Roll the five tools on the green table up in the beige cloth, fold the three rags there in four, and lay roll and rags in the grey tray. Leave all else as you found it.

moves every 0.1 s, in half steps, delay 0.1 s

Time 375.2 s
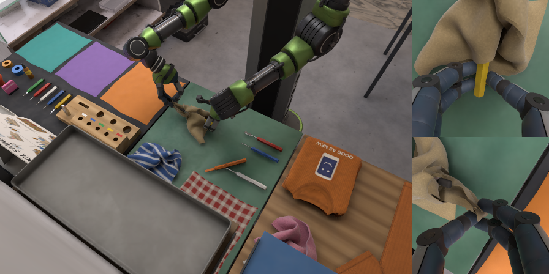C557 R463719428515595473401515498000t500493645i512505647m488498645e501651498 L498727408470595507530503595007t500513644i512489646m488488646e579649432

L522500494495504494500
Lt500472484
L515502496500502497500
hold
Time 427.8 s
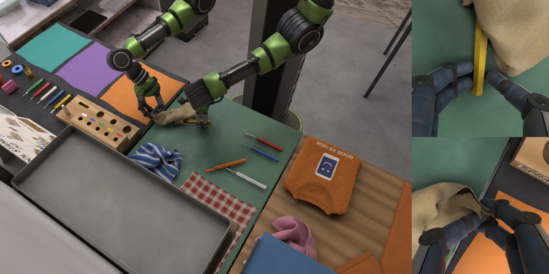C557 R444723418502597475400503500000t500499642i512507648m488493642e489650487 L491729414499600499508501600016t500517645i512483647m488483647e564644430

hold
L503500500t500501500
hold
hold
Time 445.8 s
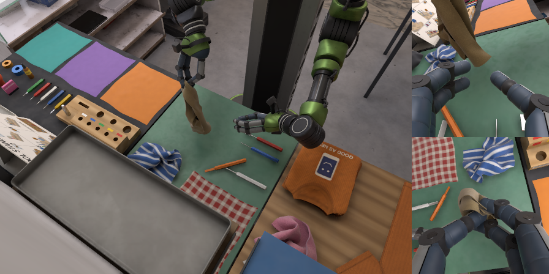C557 R482671406476587456423511563000t500499642i512507648m488493642e510649520 L523704393410535527541543581024t500521646i512480647m488480647e597651440

hold
hold
hold
hold
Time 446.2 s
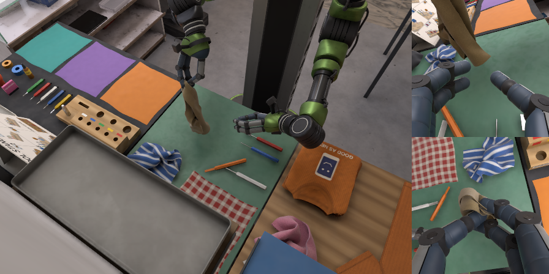C557 R482671406476587456423511563000t500499642i512507648m488493642e510649520 L523704393410535527541543580024t500521646i512480647m488480647e597651440

hold
hold
hold
hold
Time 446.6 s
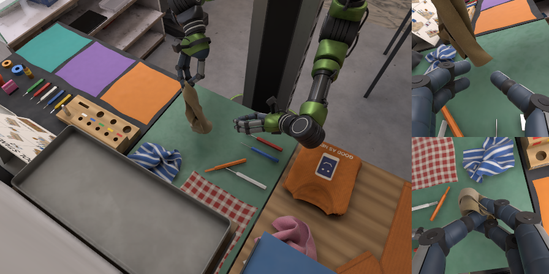C557 R482671406476587456423511563000t500499642i512507648m488493642e510649520 L523704393410535527541543581024t500521646i512480647m488480647e597651440

hold
hold
hold
hold
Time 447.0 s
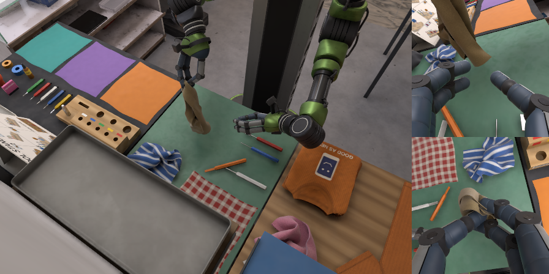C557 R482671406476587456423511563000t500499642i512507648m488493642e510649520 L523704393410535527541543580024t500521646i512480647m488480647e597651440

hold
hold
hold
hold
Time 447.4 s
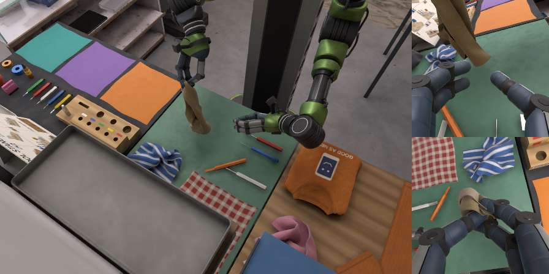C557 R482671406476587456423511563000t500499642i512507648m488493642e510649520 L523704393410535527541543581024t500521646i512480647m488480647e597651440

hold
hold
hold
L489504502499502494500t500505500i500495500m500495500
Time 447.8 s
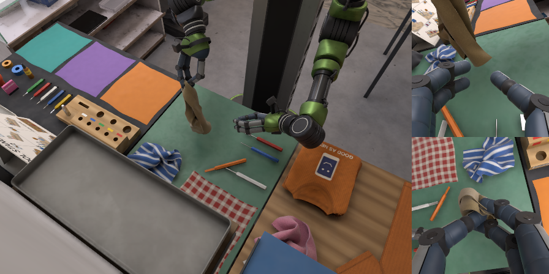C557 R482671406476587456423511563000t500499642i512507648m488493642e510649520 L523704393410535527541543581024t500521646i512480647m488480647e597651440

L476508502500504490500t500513500i500487500m500487500
L465510503501506486500t500515500i500485500m500485500
L464510505500508483500
L464512505500508483500
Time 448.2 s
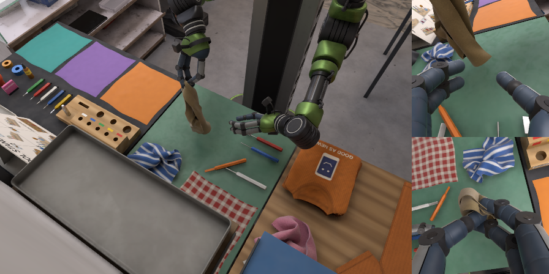C557 R482671406476587456423511563000t500499642i512507648m488493642e510649520 L519705393413540529545540580048t500533646i512468647m488468647e595651437

L462512504500508483500
L464512505499506484500
L462510504499506484500
L465510503499506484500
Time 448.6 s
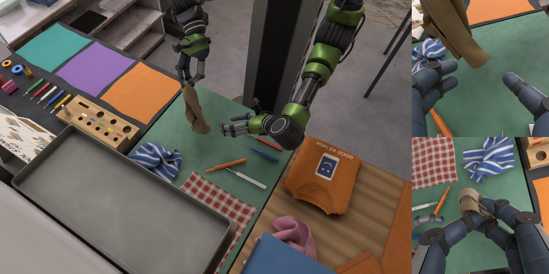C557 R482671406476587456423511563000t500499642i512507648m488493642e510649520 L513708394418548533552536578055t500537646i512465647m488465647e592650433

L463512502500508483500
L463512502500508483500
L465510503501508486500
L476506502500504490500
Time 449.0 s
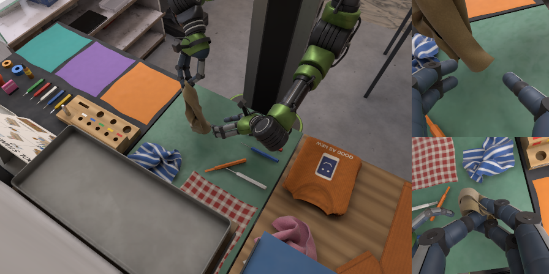C557 R482671406476587456423511563000t500499642i512507648m488493642e510649520 L506710394426556537559529575055t500537646i512464647m488465647e585649426

L490504503499502494500
L498500503
hold
hold
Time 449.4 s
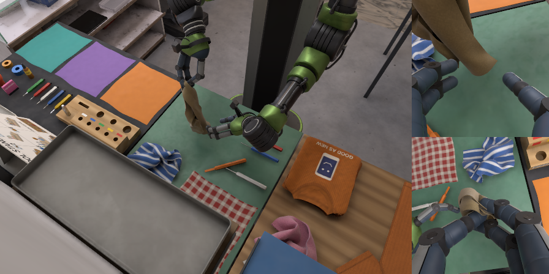C557 R482671406476587456423511563000t500499642i512507648m488493642e510648520 L503711394429559538561527574055t500537646i512464647m488465647e583648425

hold
hold
hold
L493510502t500495500i500505500m500505500
L486520505
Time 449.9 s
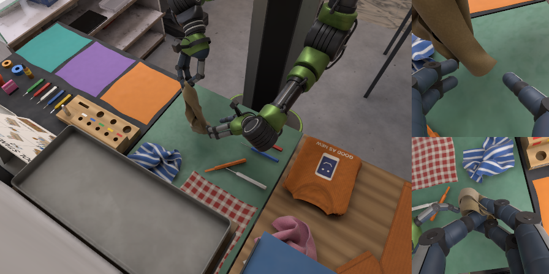C557 R482671406476587456423511563000t500499642i512507648m488493642e510649520 L503711394429559537561527574054t500536646i512465647m488465647e583648425

L481524505t500495500i500505500m500505500
L479522504t500495500i500505500m500505500
L482516507t500498500i500501500m500502500
L483514510t500493498i500505499m500505499
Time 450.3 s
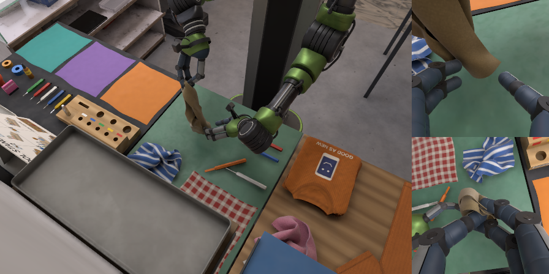C557 R482671406476587456423511563000t500499642i512507648m488493642e510649520 L500716395429559538561527574042t500530646i512471647m488471647e580647423

L486510509t500497500i500502500m500502500
L486510509t500493498i500505499m500505499
L487508510t500501500i500501500m500500501
L487506510t500502500
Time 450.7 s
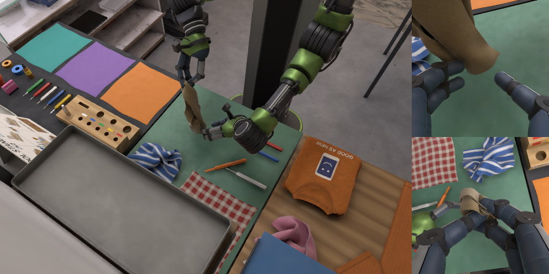C557 R482671406476587456423511563000t500499642i512507648m488493642e510648520 L497718396429559538561527574033t500525644i512474646m488474646e579647422

L488504509m500499500
L491502508t500502501
hold
L498500503
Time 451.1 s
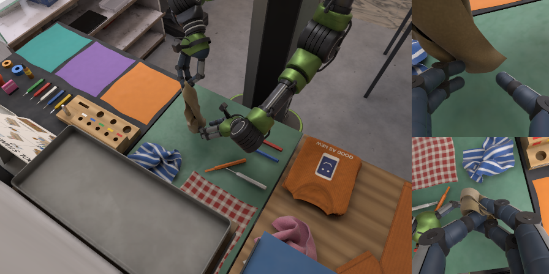C557 R482671406476587456423511563000t500499642i512507648m488493642e510649520 L495718398429559538561527574037t500528645i512474646m488473646e578646422

hold
hold
hold
hold
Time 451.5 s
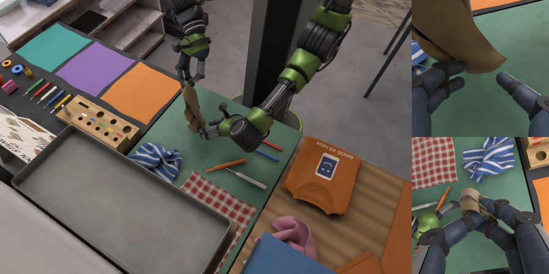C557 R482671406476587456423511563000t500499642i512507648m488493642e510649520 L495718398429559537561527574037t500528646i512474646m488473646e578646422

hold
Lt500495500i500503500m500504500
Li500504500
Lt500495500m500504501
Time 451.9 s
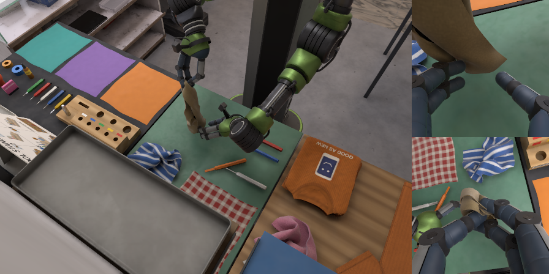C557 R482671406476587456423511563000t500499642i512507648m488493642e510649520 L495718398429559537561527574032t500525646i512476646m488476646e578646422

Lt500495500i500504501m500504501
Lt500495500i500504501m500505500
Lt500495500i500504501m500506500
Lt500495500i500506500m500506500
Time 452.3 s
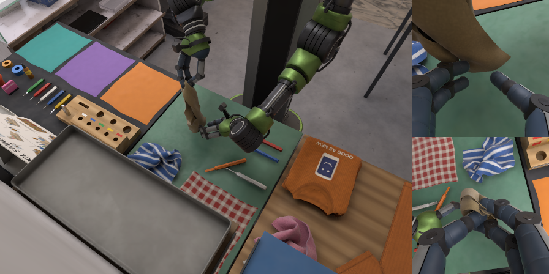C557 R482671406476587456423511563000t500499642i512507648m488493642e510649520 L495718398429559537561527574022t500519646i512480647m488481647e578646422

Lt500495500i500506500m500506500
Lt500495500i500506500m500506500
Lt500495500i500506500m500506500
Lt500495500i500506500m500506500
